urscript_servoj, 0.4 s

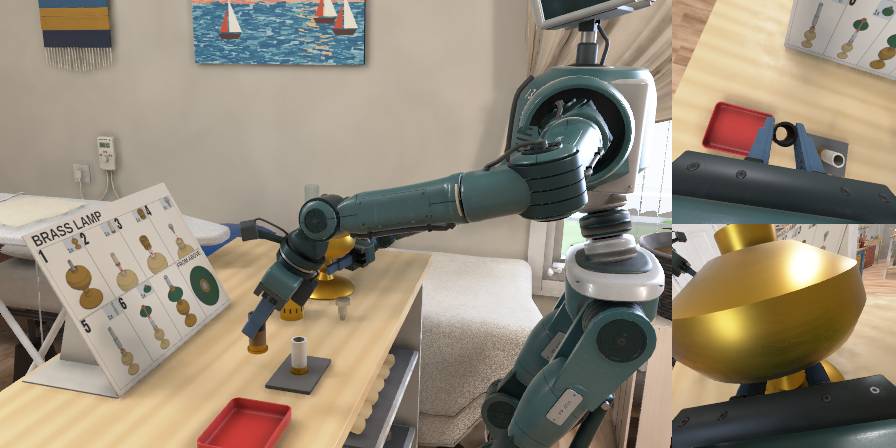R joints 31 21 -50 69 -53 29 -95, 556 9 58, 45 87 -17, 89 -46 0, 38. L joints 57 84 -71 91 -100 44 12, 499 526 148, 54 2 -84, 4 -100 1, 26. Torso joints 421. Base. Camera 117 1373 566, 28 -92 -27, -96 -29 0
servoj([0.5363, 0.3604, -0.8687, 1.2054, -0.9337, 0.5000, -1.6657]) # right
rq_move(166) # right
servoj([0.9948, 1.4719, -1.2366, 1.5874, -1.7417, 0.7699, 0.2115]) # left
rq_move(196) # left
set_torso([0.421])
set_base([0.000, 0.000, 0.0000])

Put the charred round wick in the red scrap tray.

rq_move(189) # right
servoj([0.9011, 1.4323, -1.2672, 1.3615, -1.6198, 0.6224, 0.0777]) # left
rq_move(210) # left
